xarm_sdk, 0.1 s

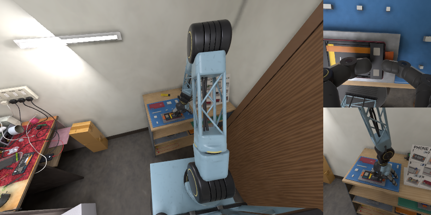R 627 -60 41, 14 6 -99, 14 -99 -4, 15, tips 0 -21 158, 30 112 166, 0 17 160, -30 114 166. Camera 18 194 852, 65 -9 -75, -13 -99 0
arm.set_servo_cartesian([626.5, -60.4, 41.2, -177.8, -8.4, 7.6])
arm.set_gripper_position(84)
arm.move_thumb(0.0, -21.2, 158.0)
arm.move_index(30.3, 112.5, 166.2)
arm.move_middle(0.0, 17.2, 160.4)
arm.move_ring(-30.3, 114.4, 165.6)

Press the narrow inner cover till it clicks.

arm.set_servo_cartesian([625.6, -61.0, 39.1, -176.4, -9.2, 6.4])
arm.set_gripper_position(1)
arm.move_thumb(0.0, -19.7, 157.1)
arm.move_index(30.3, 111.9, 166.9)
arm.move_middle(0.0, 14.2, 158.8)
arm.move_ring(-30.3, 114.3, 165.6)
